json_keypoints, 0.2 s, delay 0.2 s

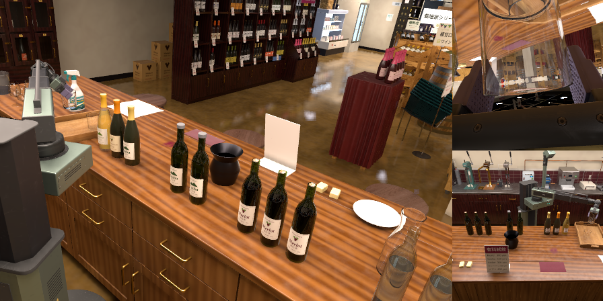R 738 319 231, 33 -62 -72, 88 47 0, 78. Base. Camera -963 -772 852, 90 10 -43, 16 -98 9
{"arm": {"points": [698.6, 393.2, 317.2, 694.6, 296.4, 231.1, 781.0, 342.4, 231.0]}, "base": [0.0, 0.0, 0.000]}

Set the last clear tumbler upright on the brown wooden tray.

{"arm": {"points": [691.1, 412.2, 317.9, 692.4, 317.2, 231.1, 772.8, 363.9, 231.0]}, "base": [-0.1, -0.1, 0.000]}
